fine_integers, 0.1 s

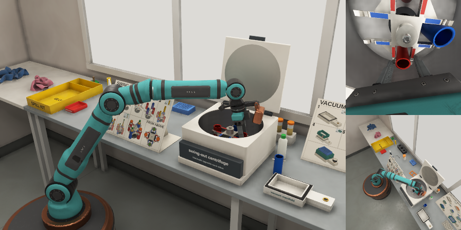R 695 -673 960, 9 -19 -98, 90 44 -1, 54. Base. Camera -511 -1527 1773, 60 67 -44, 73 -68 -3
69453,-67294,95999,15608,25152,-1768,5419,0,0,0

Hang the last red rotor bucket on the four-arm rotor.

69441,-67300,96054,15616,25156,-1752,5419,3,-2,-3
